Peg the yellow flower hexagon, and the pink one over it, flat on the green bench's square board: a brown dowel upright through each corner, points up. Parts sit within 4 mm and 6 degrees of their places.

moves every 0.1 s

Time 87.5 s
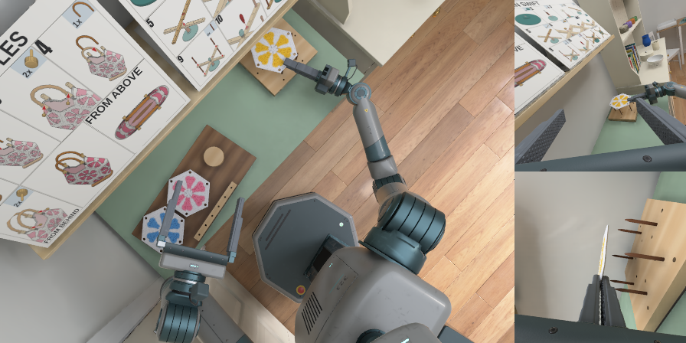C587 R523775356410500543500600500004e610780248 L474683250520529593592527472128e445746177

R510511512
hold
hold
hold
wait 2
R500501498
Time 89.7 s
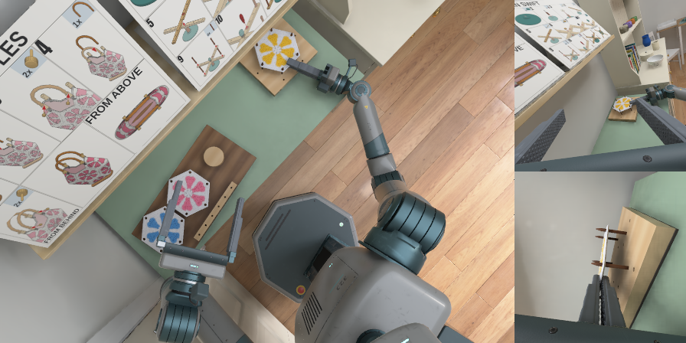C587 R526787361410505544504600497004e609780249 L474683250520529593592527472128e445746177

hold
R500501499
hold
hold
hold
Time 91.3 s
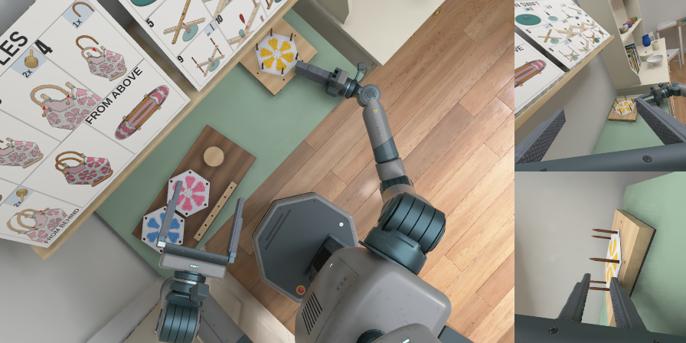C587 R535788357410508544506600494036e616779245 L474683250520529593592527472128e445746177

R503498498
hold
hold
hold
hold
R502487495500497499487
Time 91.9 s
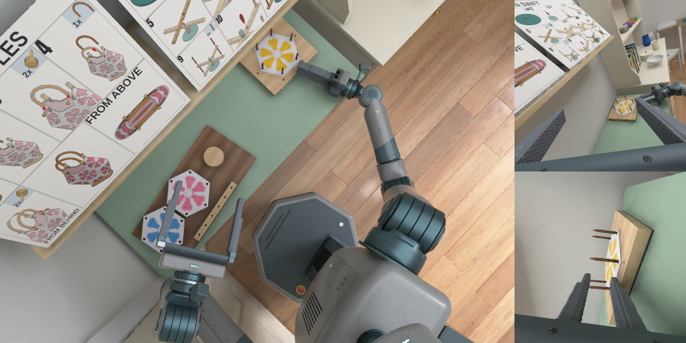C587 R536787356410508544506600494036e616779244 L474683250520529593592527472128e445746177

R503475489500494497500
R494470474501490496500
R483474458501487495500e523490501
R471484445501486494500e516494494
R464492439500485494500e510497492
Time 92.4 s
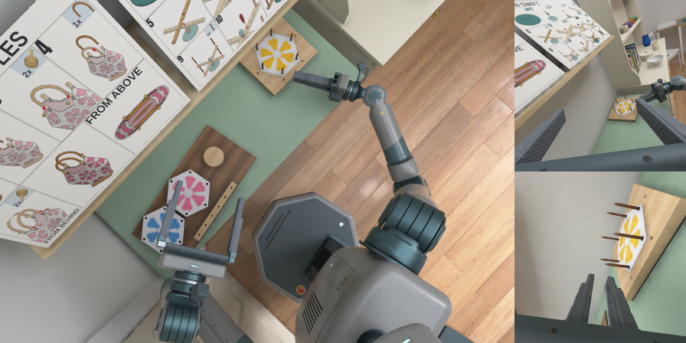C587 R530778342406515529514599496023e625775245 L474683250520529593592527472128e445746177

R461497437500486495500
R460500436500486495500
R461500436501486495500
R461500436501486495500
R461500437501486495500
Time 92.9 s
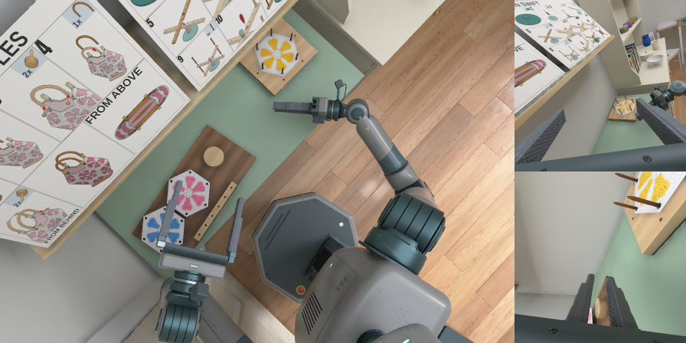C587 R512778316403522511522598500023e627774241 L474683250520529593592527472128e445746177

R461500437500486495500e491504501
R461500437500486495500e487506502
R462500437500486495500e484507503
R462500437500486495500e481507504
R462500437500486494500e478508505
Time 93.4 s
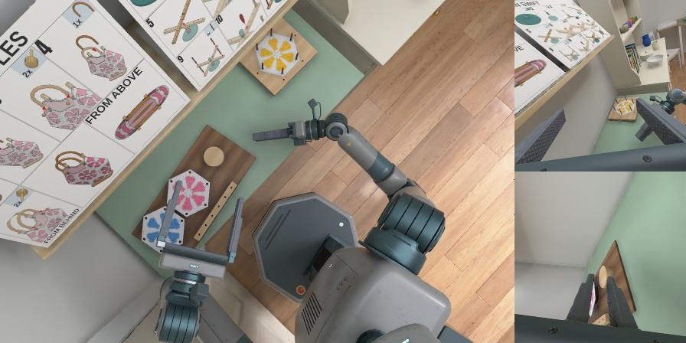C587 R495779291405529492529596505023e622777241 L474683250520529593592527472128e445746177

R462500437501486494500e474509505
R462500437501486494500e470511505
R463500437500486494500e466511504
R463501437500486495500e462511503
R463504439500486495500
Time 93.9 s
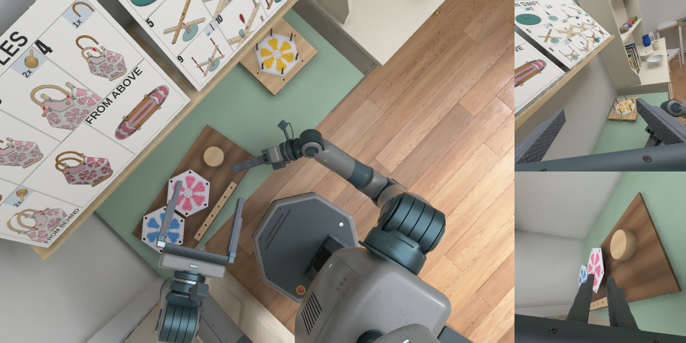C587 R478780265411537473535593512023e609781242 L474683250520529593592527472128e445746177

R464508443501487495500
R470515456501491496500
R477521471
R487518485500498499500
hold
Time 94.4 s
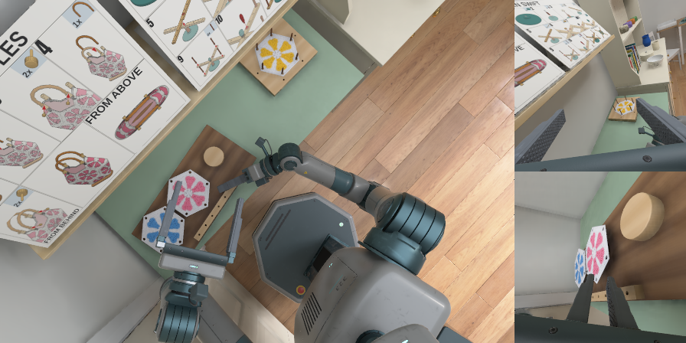C587 R467786250416541465538591516023e598784240 L474683250520529593592527472128e445746177

hold
R500500499
hold
hold
R490504495
R480508492
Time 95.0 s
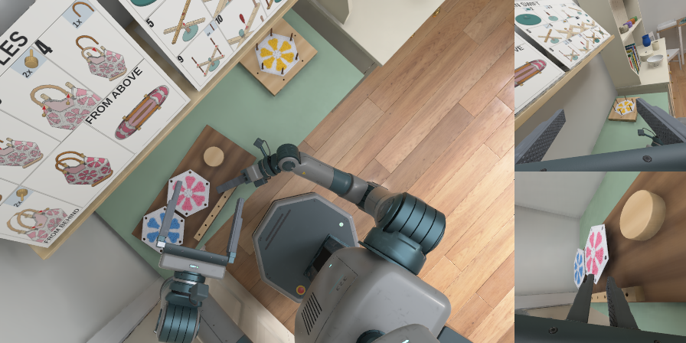C587 R465788250416541465538591516023e597784240 L474683250520529593592527472128e445746177

R471513488
R468514486
R470514486
R475511488
R484507492
